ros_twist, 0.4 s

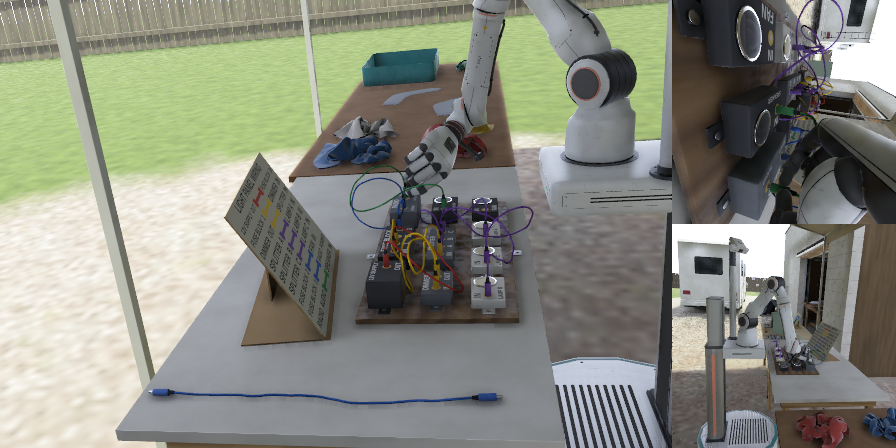R 527 -91 79, 83 14 -55, -17 99 0, 0, tips 23 52 155, 27 78 158, 9 64 89, -15 62 79, -31 60 72. Base. Camera 338 1661 687, 20 -91 -36, -98 -17 -11

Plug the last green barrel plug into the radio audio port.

twist: {linear: {x: -0.001, y: -0.001, z: 0.002}, angular: {x: 0.00, y: 0.00, z: 0.00}}
gripper: {position: 0.004}
thumb: {thumb_x: 0.001, thumb_y: -0.018, thumb_z: 0.003}
index: {index_x: -0.002, index_y: 0.021, index_z: 0.003}
middle: {middle_x: 0.001, middle_y: -0.001, middle_z: 0.005}
ring: {ring_x: 0.000, ring_y: 0.000, ring_z: 0.000}
little: {little_x: -0.001, little_y: -0.002, little_z: 0.004}
cmd_vel: {linear: {x: 0.000, y: 0.000}, angular: {z: 0.000}}
